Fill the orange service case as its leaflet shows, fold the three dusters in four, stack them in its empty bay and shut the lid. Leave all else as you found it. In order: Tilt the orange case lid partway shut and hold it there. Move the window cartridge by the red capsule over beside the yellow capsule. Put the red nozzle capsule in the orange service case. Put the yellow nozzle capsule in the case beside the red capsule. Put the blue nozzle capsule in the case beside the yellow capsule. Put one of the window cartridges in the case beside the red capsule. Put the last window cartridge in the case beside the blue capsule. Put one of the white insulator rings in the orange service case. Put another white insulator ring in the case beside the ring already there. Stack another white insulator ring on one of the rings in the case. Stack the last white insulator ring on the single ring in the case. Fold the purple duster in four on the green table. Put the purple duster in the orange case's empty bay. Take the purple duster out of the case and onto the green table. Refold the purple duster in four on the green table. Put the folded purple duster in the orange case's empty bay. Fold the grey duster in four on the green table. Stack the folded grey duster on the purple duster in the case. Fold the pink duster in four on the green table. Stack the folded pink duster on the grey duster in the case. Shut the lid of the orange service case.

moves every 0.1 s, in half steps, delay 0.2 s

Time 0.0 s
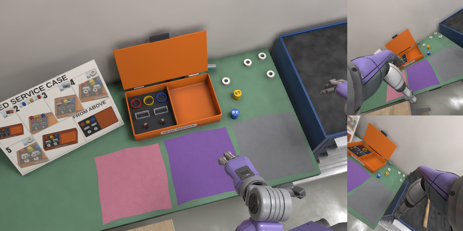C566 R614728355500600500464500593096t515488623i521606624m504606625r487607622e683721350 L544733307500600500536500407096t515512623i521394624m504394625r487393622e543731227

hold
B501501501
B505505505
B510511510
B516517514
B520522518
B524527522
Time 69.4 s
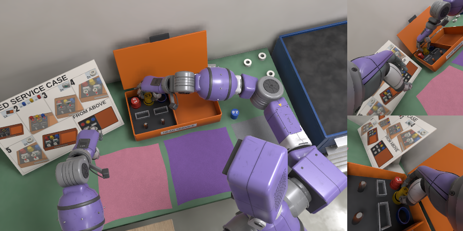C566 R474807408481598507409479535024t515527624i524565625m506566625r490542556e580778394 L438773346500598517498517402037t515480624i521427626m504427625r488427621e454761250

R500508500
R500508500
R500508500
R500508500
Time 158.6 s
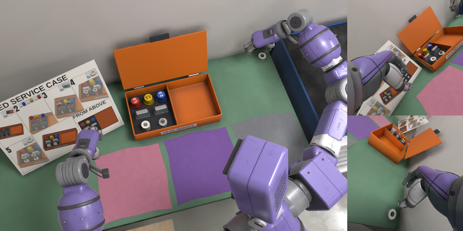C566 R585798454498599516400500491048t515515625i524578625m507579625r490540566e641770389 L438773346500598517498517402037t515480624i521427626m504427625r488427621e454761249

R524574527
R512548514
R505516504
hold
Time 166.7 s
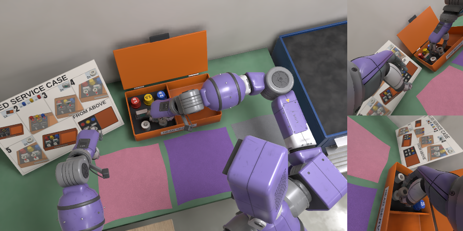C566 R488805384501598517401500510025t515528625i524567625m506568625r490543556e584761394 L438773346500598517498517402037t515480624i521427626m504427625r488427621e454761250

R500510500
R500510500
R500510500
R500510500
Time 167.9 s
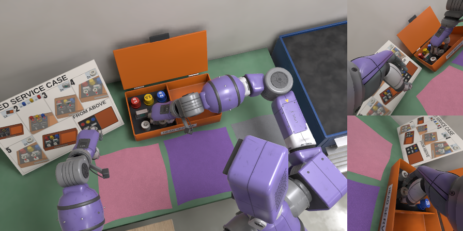C566 R488810384501598517401500510025t515528625i524567625m507568625r490543556e584763394 L438773346500598517498517402037t515480624i521427626m504427625r488427621e454760249

Rt501508498i499497499m500496499
Rt500503500i500499500m500499500
Rt500499500i500501500m500501500
Rt500499500i500501500m500501500
Rt500498500i500502500m500502500
Rt500498500i500503500m500502500
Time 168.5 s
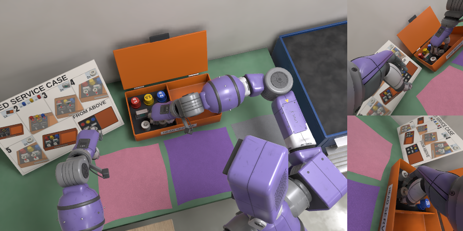C566 R488810384501599517401500510028t515526625i524569625m507569625r490543556e584763394 L438773346500598517498517402037t515480624i521427626m504427625r488427621e454760249

Rt500496500i500504500m500504500
Rt500495500i500502500m500502500r500499503
Rt500497500r500498506
Rm500499500r500497507
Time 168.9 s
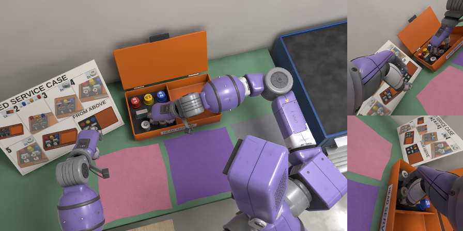C566 R488810384501598517401500510034t515523625i524572625m507573625r490543556e584763394 L438773346500598517498517402037t515480624i521427626m504427625r488427621e454760249

Ri499500500r500499505
Rr500499504
hold
Rr500500502
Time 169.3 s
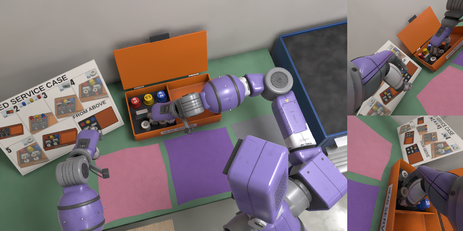C566 R488810384501598517401500510036t515521625i524572625m507572625r490540564e584763394 L438773346500598517498517402037t515480624i521427626m504427625r488427621e454760249

hold
hold
R500494500
R500488500
R500478500
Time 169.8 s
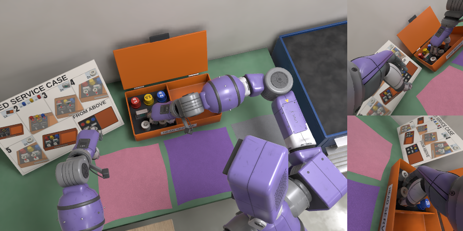C566 R488809384501598517401500510036t515521625i523572625m507572625r490540566e584763394 L438773346500598517498517402037t515480624i521427626m504427625r488427621e454760249

R500468500
R500456500
R502446499
R512440496
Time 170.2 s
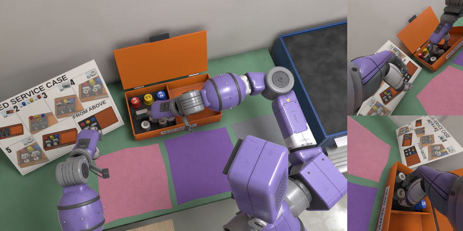C566 R488803384501598517401499510036t515521625i523572625m507572625r490540566e584760394 L438773346500598517498517402037t515480624i521427626m504427625r488427621e454760249

R522442497e517466496
R518464497
R507486500
hold
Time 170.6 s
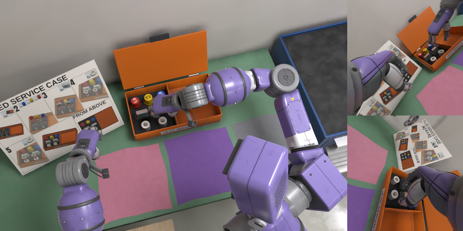C566 R492792383501598517401499510036t515521625i523572625m507572625r490540566e587754393 L438773346500598517498517402037t515480624i521427626m504427625r488427621e454761249

hold
hold
R500502500
Re497496500 L500502500e500498500
Le501496494
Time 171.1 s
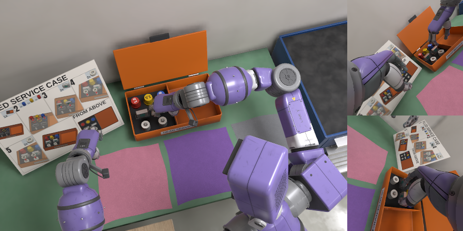C566 R492792383501598517401500510036t515521625i523572625m507572625r490540566e587754393 L438773346500598517498517402037t515480624i521427626m504427625r488427621e454760249

Re499490498 Le501490494
Re500490500 L500502500e501488494
R500502500e500488500 Le501486494
Re500486500 Le503484493
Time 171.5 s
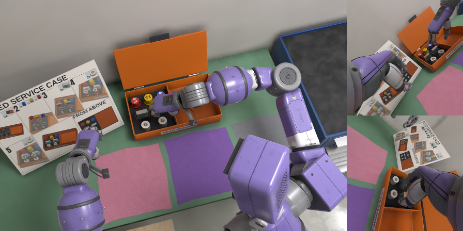C566 R492792383501598517401500510036t515521625i523572625m507572625r490540566e587752393 L438773346500598517498517402037t515480624i521427626m504427625r488427621e454759249

R500504500e500484500 Le501480492
Re500480500 Le504476492
Re500478497 L500502500e501474492
R500504500499500498500e499482498 Le501480494
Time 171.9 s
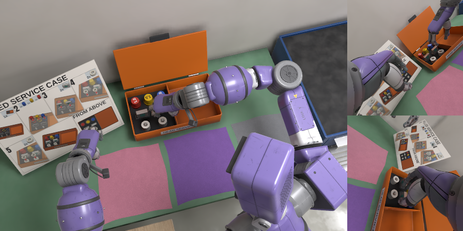C566 R492792383501598517401499510036t515521625i523572625m507572625r490540566e587749393 L438773346500598518498518402037t515480624i521427626m504427625r488427621e454754247

Re499478498 Le503476493
Re500476497 Le503472490
Re500478497 Le503470493
Re500476497 Le503468493
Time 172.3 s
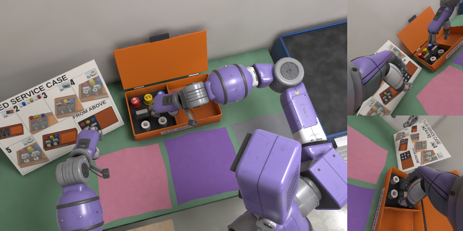C566 R492793383502599517401500510036t515521625i523572625m507572625r490540566e587744392 L438773346500598517498517402037t515480624i521427626m504427625r488427621e455749245

Re502480496 Le501470494
Re499482496 Le502474496
R500500500e501480494 Le503474498
Re500476493 Le505470497
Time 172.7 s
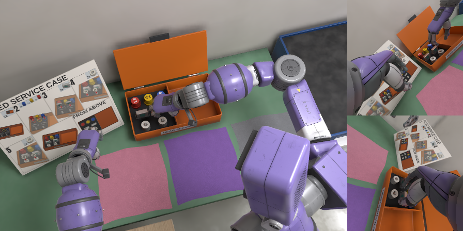C566 R491792383502599517401500510036t515521625i523572625m507572625r490540566e587739391 L438773346500598517498517402037t515480624i521427626m504427625r488427621e456743244

Re500472490 Le506464498
Re499472488 Le506462498
Re498470487 Le507462500
R500500500e498470484 Le508464501
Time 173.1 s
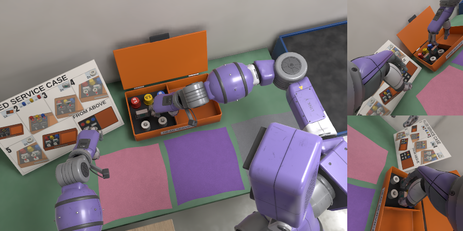C566 R492793383502599517401500510036t515521625i523572625m507572625r490540566e587734389 L438773346500598517498517402037t515480624i521427626m504427625r488427621e457736243

Re498474484 L500500500e508466501
Re498480487 Le507474503
R502500499e499484488 L500500500e507480503
R500496500e500486490 L500496500e506482501
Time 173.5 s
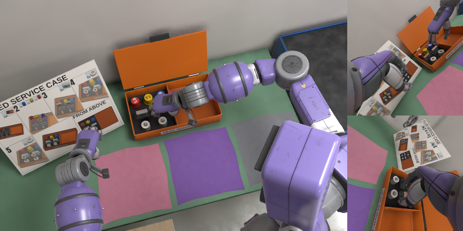C566 R492793383502599517401500510036t515521625i523572625m507572625r490540566e587728386 L438773346501598517498517402037t515480624i521427626m504427625r488427621e459729244

Re500488493 Le506486501
R500498500
L500494500
R500496500 L500496500
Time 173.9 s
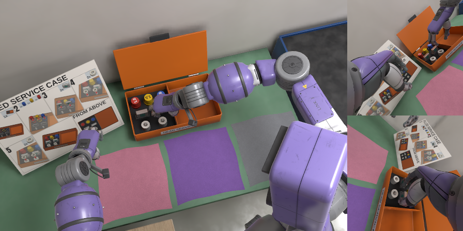C566 R492793383502599517401500510036t515521625i523572625m507572625r490540566e587726385 L438773346501598517498517402037t515480624i521427626m504427625r488427621e460726244

hold
hold
hold
B499501496
B496506484
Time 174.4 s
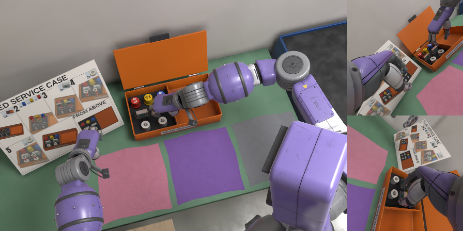C566 R492792383502599517401500510036t515521625i523572625m507572625r490540566e587726385 L438773346501598517498517402037t515480624i521427626m504427625r488427621e460727244

B493514467
B490521450
B488525440
B487526436
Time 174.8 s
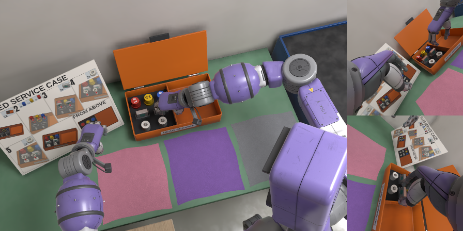C566 R500792385503599516402500519036t515521625i523572625m507572625r490540566e594726379 L443773353502598517489517402037t515480624i521427626m504427625r488427621e455727250

B488525437
B489522445
B492516460
B495509478
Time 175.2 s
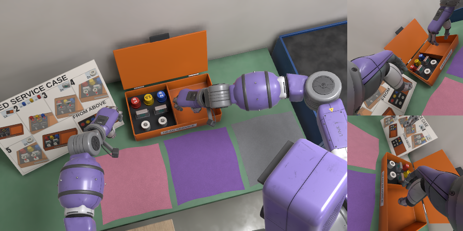C566 R516792387506599516407500536036t515521625i523572625m507572625r490540566e608726364 L454773366505598517472517406037t515480624i521427626m504427625r488427621e448726262

hold
hold
hold
hold
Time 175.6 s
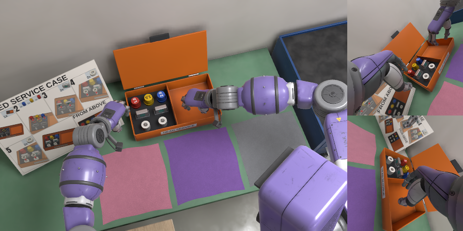C566 R519792388507599515408500540036t515521625i523572625m507572625r490540566e610726361 L457773368506598516469517407037t515480624i521427626m504427625r488427621e447726265

hold
R511500487498512501500t500498499i500502500m500503500 L519508489497492500500t500503500i500497500m500496500r500497500
R523500477498522504500t500494499i500506500m500506500 L539518479496486501500t500505500i500494500m500494500r500495500
R528500473498526504500 L549520473496484501500r500495500
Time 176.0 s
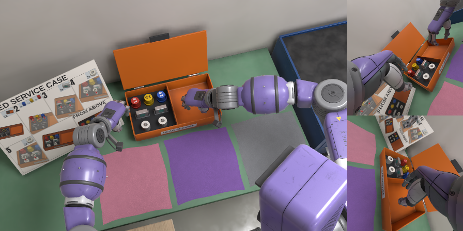C566 R520792387507599515409500542037t515521625i523573625m507573625r490540566e611726361 L458774367505599516471517406038t515480624i521427626m504427625r487426621e447726264

R526500472498528504500 L548520474496484501500
R525500473498528504500 L545520473494484499500
R525500473496528505500 L548524474494482499500
R526498474496526505500 L546522475494482499500
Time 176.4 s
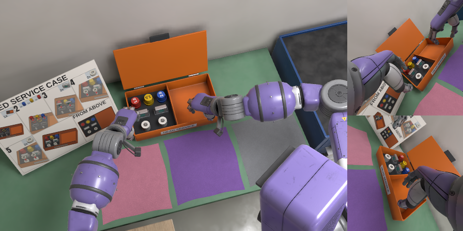C566 R525792381506599512420498560048t515516624i523578625m507578625r490540566e616727361 L468778362503599513482513403048t515484624i521422626m504422625r487421621e446725260

R526500472497526502500e512500499 L546520475494484499500
R526500472497526502500e507498500 L548520474494484499500
R525500473497528502500 L548522474496482501500
R526502472498528504500 L548524474494482502500e501502512
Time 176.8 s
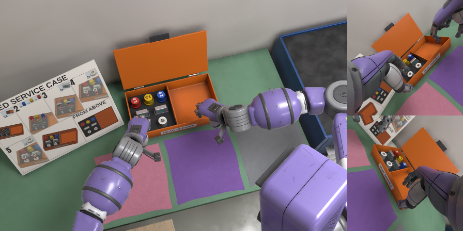C566 R531792375505600509433497574048t515515624i523578625m507578625r490540566e619728361 L477783356502600510494510401048t515484624i521421626m504422625r487421621e446726259

R526500472498526504500 L546520475494484499500
R526502472497528502500 L546522475494484499500
R526502472497528502500 L546526475496484501500
R526504472498526504500 L543528474496484501500
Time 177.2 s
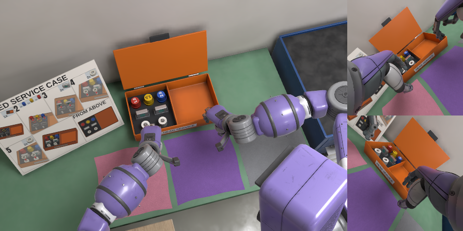C566 R536792369503600506450497586048t515515624i523578625m507578625r490540566e620730361 L487787350501600506507506400048t515484624i521421626m504422625r487421621e446727261

R528506470496526505500 L542532476494486499500
R529512468495526503500e499508498 L537534479496488501500
R529520465497526502500 L532540480496490501500
R526534464498522501500 L524546483497494500500
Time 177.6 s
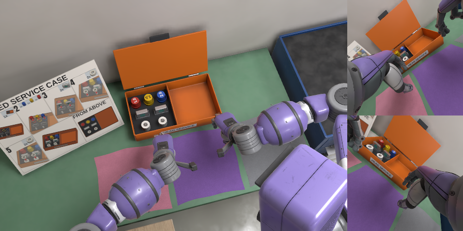C566 R542794362501600503468498595048t515515624i523578625m507578625r490540566e621732360 L496794345500600503517503402048t515484624i521421626m504422625r487421621e447731267

R525548465498516501500 L520552483497496500500
R520556469 L515552487
R516562471 L512554489e506524508
R515564472 L509556489e506524508
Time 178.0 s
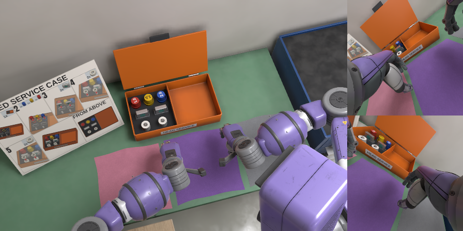C566 R547803355500600502479498598048t515515624i523578625m507578625r490540566e620739360 L500804342500600501521501402048t515484624i521421626m504422625r487421621e449737270

R513558476e495532493 L507552490
R508538484 L506534491
R502512496 L503510498
hold
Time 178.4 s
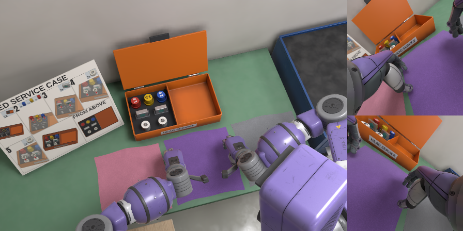C566 R550814350500600502479498598048t515515624i523578625m507578625r490540566e620746358 L502814340500600501521501402048t515484624i521421626m504421625r487421621e450741271

R500500500
R500500500 L498500501
R500510500 L498508501
R500518500 L498518501
R500520500 L498522501
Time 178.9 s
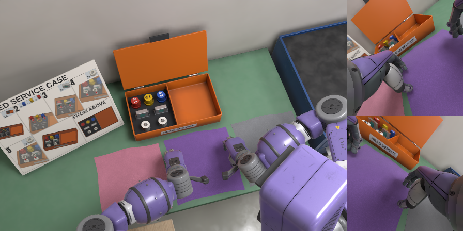C566 R550815350500600502479498598048t515515624i523578625m507578625r490540566e620747358 L502815340500600501521501402048t515484624i521421626m504421625r487421621e450742271

R500516500 L498518501
R500516500 L501514502
R500514500 L502512499
hold
